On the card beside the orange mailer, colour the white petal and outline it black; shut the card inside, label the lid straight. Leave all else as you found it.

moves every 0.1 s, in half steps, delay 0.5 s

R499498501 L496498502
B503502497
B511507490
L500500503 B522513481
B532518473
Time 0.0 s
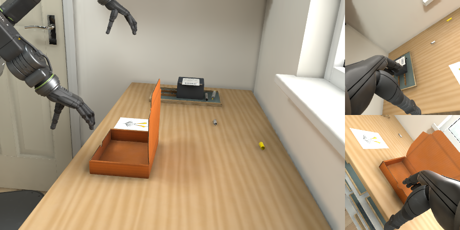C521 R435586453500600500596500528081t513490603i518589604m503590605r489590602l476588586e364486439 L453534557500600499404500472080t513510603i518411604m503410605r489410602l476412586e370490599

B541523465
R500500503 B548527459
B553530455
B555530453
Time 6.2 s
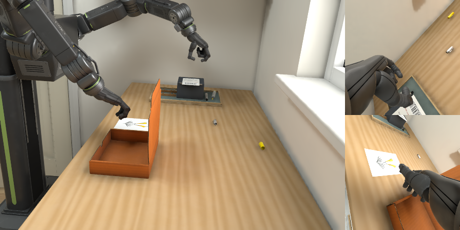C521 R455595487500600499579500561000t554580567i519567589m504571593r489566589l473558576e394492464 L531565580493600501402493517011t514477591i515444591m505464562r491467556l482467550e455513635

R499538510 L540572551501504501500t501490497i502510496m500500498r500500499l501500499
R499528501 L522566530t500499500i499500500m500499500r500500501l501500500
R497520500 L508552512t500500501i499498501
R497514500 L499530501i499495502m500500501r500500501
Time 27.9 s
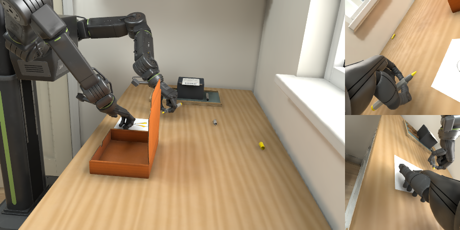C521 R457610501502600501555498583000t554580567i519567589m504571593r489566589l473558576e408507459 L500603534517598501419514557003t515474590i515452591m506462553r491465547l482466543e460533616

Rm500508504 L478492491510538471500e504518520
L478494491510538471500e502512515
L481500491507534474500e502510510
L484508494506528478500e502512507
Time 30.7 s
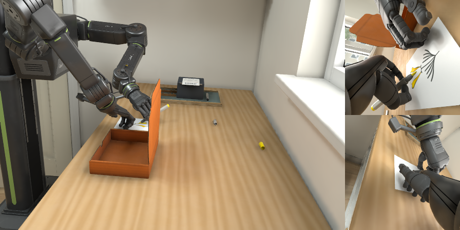C521 R457610501502600501555498583000t554580567i519567589m504571593r489566589l473558576e409507458 L483607520557582492472528592003t515474590i515453591m506462553r491465547l482466543e461544612

L511500499t501490495i501507497r500499499l500499500
L511500499
L513500501
Rm500508504 L513500501
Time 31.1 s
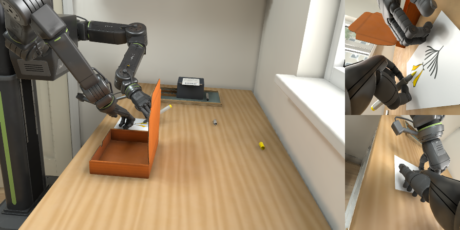C521 R457610501502600501555498583000t554580567i519567589m504571593r489566589l473558576e409507459 L486607520557582492472528592003t515474590i515453591m506462553r491465547l482466543e461544613

L513502501
L511502499
L510500501
L507498501
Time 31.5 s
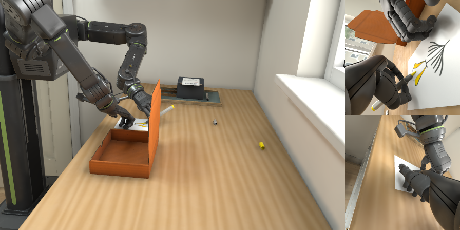C521 R457610501502600501555498583000t554580567i519567589m504571593r489566589l473558576e409507459 L488607520556582492472528592003t515473590i515452592m506462553r491464547l482465543e461544612

L504494501
Rm500507504 L501490501
L504484504
L509482505
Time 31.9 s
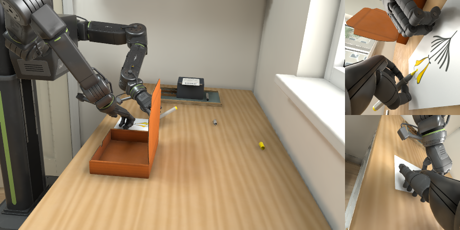C521 R457610501502600501555498583000t554580567i519567589m504571593r489566589l473558576e409507459 L490608520556582492472528592003t515473590i515452592m506462553r491464547l482465543e461544612

hold
L504494504
hold
hold
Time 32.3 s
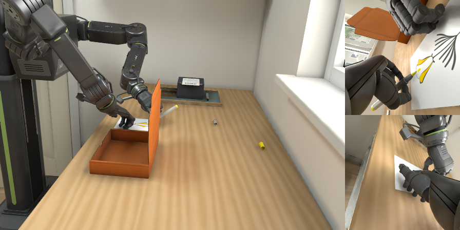C521 R457610501502600501555498583000t554580567i519567589m504571593r489566589l473558576e409507459 L491606520557582492472528592003t515473590i515452592m506462553r491464547l482465543e461543613

hold
Rm500507505 L487504499e500498494
L476506500
L469508502
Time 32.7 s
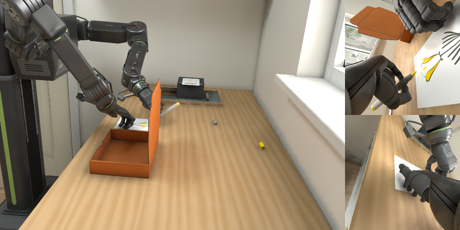C521 R457610501502600501555498583000t554580567i519567589m504571593r489566589l473558576e409507459 L492605520556582492472528592003t515473590i515452592m506462553r491464547l482465543e461542613

L472508502
L482508503
L492508501
L499508501
L500508500
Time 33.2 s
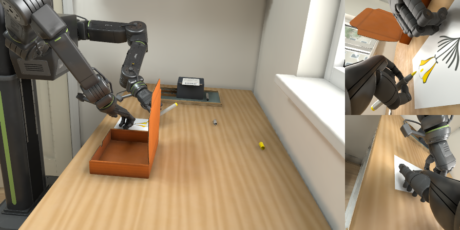C521 R457610501502600501555498583000t554580567i519567589m504571593r489566589l473558576e409507458 L489606520557582492472528592003t515473590i515452592m506462553r491464547l482465543e461542613

L501504501
L504502501
L510500501
Rm500508504 L513500501
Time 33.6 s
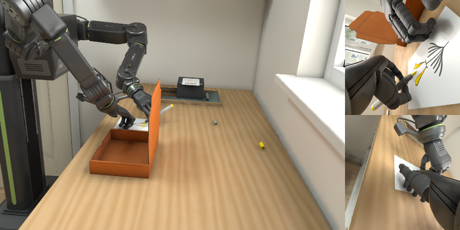C521 R457610501502600501555498583000t554580567i519567589m504571593r489566589l473558576e409507458 L487607520557582492472528592003t515473590i515452592m506462553r491464547l482465543e461544613

L511498499
L508498499
L504494501
L499490501
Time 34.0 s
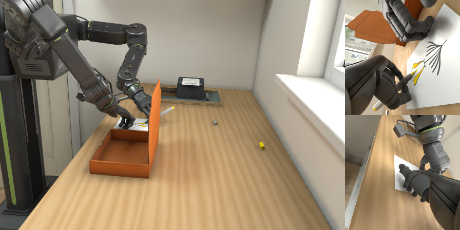C521 R457610501502600501555498583000t554580567i519567589m504571593r489566589l473558576e409507458 L488608520557582492472528592003t515473590i515452592m506462553r491464547l482465543e461544613

L486490504
L475494504e500490500
Rm500507504 L478500504
L487504502
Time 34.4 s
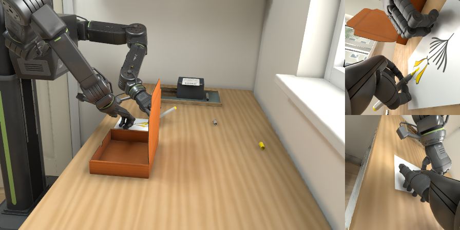C521 R457610501502600501555498583000t554580567i519567589m504571593r489566589l473558576e409507458 L489608520556582492472528592003t515473590i515452592m506462553r491464547l482465543e461544613

L496508502
L499508501
L499504501
hold
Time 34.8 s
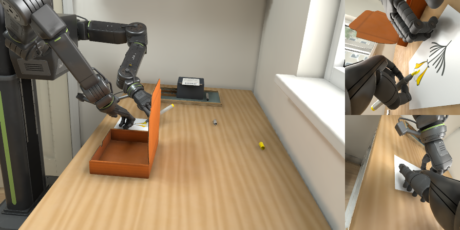C521 R457610501502600501555498583000t554580567i519567589m504571593r489566589l473558576e409507458 L486606520557582492472528592003t515473590i515452592m506462553r491464547l482465543e461543613

L503500500
L511500499
L520500496
L521500494
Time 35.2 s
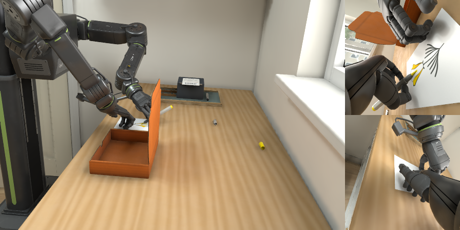C521 R457610501502600501555498583000t554580567i519567589m504571593r489566589l473558576e409507458 L486608520557582492472528592003t515473590i515452592m506462553r491464547l482465543e461544613

L517500493
L512498495e500512494
L508498497e500516500
L504498501e500518506
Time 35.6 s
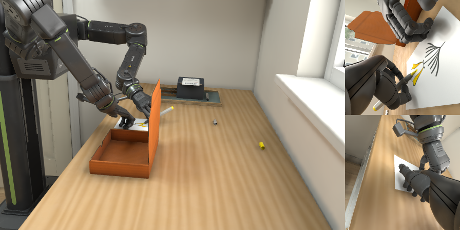C521 R457610501502600501555498583000t554580567i519567589m504571593r489566589l473558576e409507458 L487608520556582492472528592003t515473590i515452592m506462553r491464547l482465543e461544612

L503500505e501512508
L502500510
L501494508
Rm500507505 L498490506
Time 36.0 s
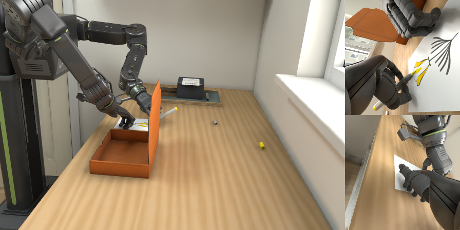C521 R457610501502600501555498583000t554580567i519567589m504571593r489566589l473558576e408507459 L490608519556582492472528592003t515473590i515452592m506462553r491464547l482465543e460545612

L480490504
L465494504
L469500505
L483504504
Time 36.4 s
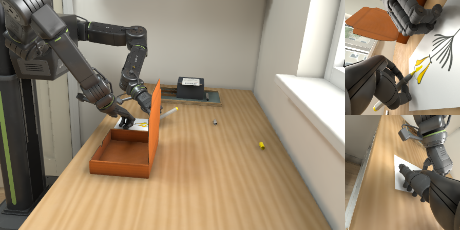C521 R457610501502600501555498583000t554580567i519567589m504571593r489566589l473558576e409507458 L491608520556582492472528592003t515473590i515452592m506462553r491464547l482465543e461547613

L495508503
L499508501
hold
L501502501
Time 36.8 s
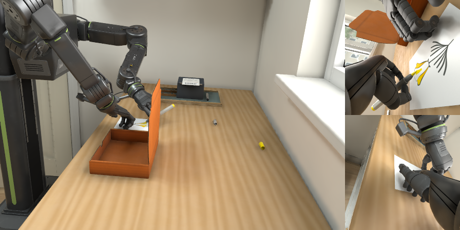C521 R457610501502600501555498583000t554580567i519567589m504571593r489566589l473558576e409507458 L486606520557582492472528592003t515473590i515452592m506462553r491464547l482465543e461546614

L509500502
Rm499508504 L517500502
L521500503
L520498504
